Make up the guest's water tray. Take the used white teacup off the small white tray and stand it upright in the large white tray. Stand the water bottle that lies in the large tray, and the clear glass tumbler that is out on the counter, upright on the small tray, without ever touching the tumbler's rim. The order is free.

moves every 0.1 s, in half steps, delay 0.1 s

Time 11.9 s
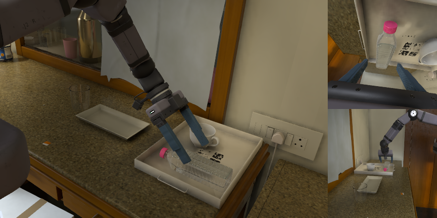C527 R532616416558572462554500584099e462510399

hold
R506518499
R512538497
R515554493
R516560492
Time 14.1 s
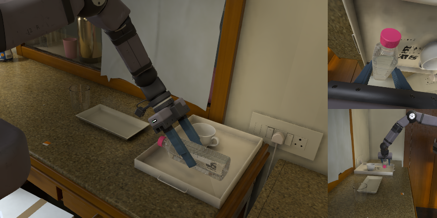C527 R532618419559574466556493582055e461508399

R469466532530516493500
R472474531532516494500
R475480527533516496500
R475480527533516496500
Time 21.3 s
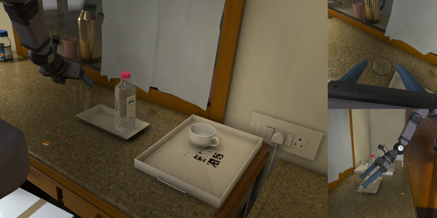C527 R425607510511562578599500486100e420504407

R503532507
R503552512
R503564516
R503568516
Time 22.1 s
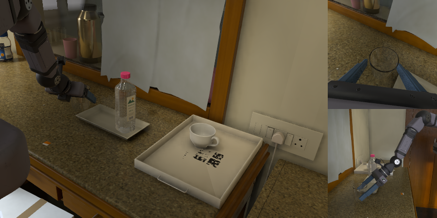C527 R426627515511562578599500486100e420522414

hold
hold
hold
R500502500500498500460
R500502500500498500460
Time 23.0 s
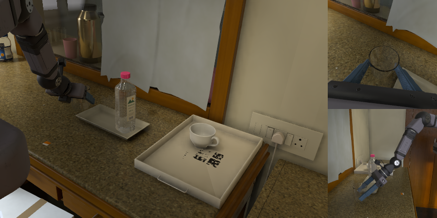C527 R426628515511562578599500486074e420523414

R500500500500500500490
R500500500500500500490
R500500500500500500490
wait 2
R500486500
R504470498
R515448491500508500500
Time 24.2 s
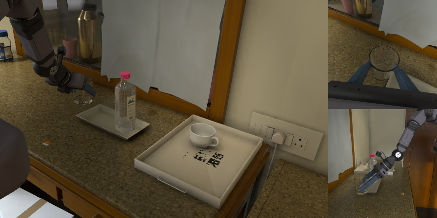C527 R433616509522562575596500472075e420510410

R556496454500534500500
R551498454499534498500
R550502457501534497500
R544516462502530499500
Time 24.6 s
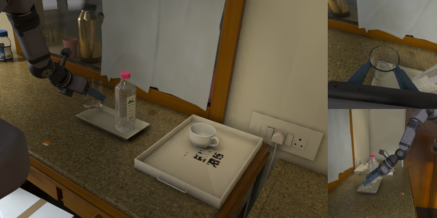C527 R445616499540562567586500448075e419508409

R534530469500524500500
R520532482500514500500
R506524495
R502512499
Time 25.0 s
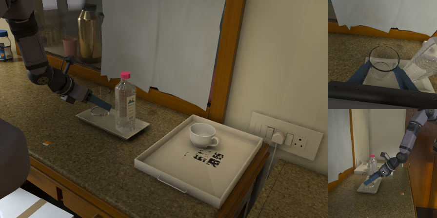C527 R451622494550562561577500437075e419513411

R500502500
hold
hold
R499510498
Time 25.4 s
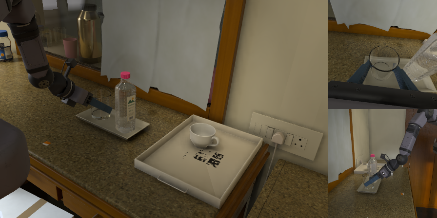C527 R451623494550562561577500437075e419514411

R499522498
R500522500
R498512501
R499506498
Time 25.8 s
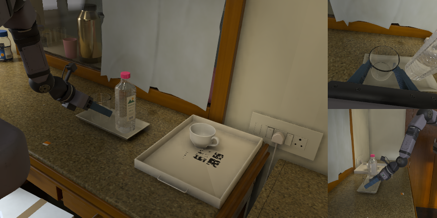C527 R451627494550562561577500437075e419517412

hold
hold
R499506498498500501529
hold
R499502498
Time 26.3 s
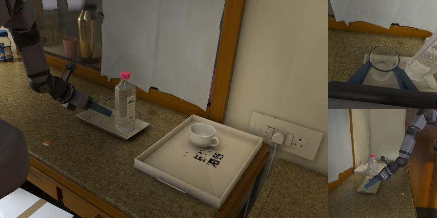C527 R451627494550562560577500437095e419517412

R499496498
R494492492
R485486483
R472468469
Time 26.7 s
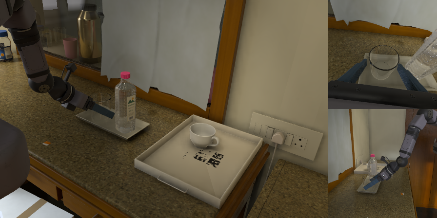C527 R450626493549562561577500437104e418515412

R463450453500502500524
R457438445
R454432444
R458426447499500498500
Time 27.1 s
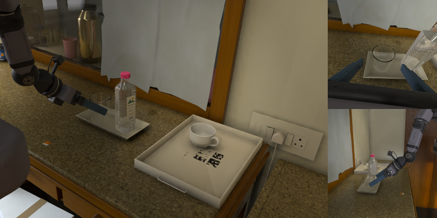C527 R442615482550562561577500436128e411500404

R466426456
R478442471
R488464484
R495484494
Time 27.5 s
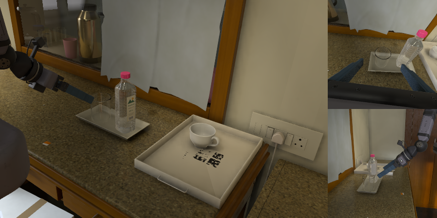C527 R435600474550562561577500437128e409489396

R497496499
hold
hold
hold
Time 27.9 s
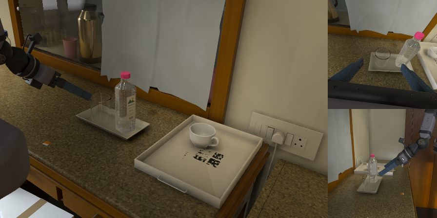C527 R434599473550562560577500436128e408488395

hold
hold
hold
hold
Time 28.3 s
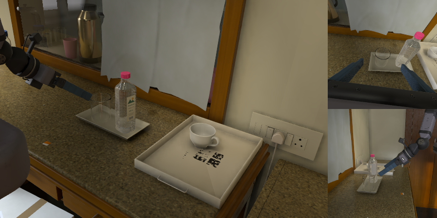C527 R434599473550562560577500436128e408488395

hold
hold
hold
hold
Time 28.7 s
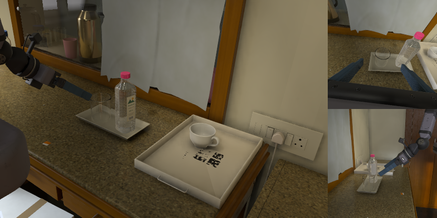C527 R434599473550562560577500436128e408488395

done
